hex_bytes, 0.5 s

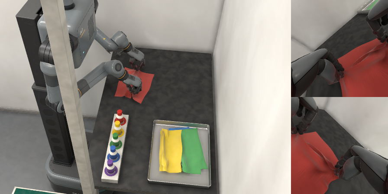R -29 1445 1372, 0 100 0, 100 0 3, 0, tips 17 33 123, 24 48 124, 6 48 124, -14 43 56. L -15 1437 1550, 0 100 -1, -99 0 11, 0, tips 16 -35 122, 24 -49 124, 6 -51 121, -14 -43 56. Base. Camera 1492, 2 74 68, 100 -2 0

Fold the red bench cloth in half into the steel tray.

6B097F6857FF8037F2FFF8008008008008008008008008008008008008FD65D6CA803802828FFF800800800800800800800800800800800800800800800
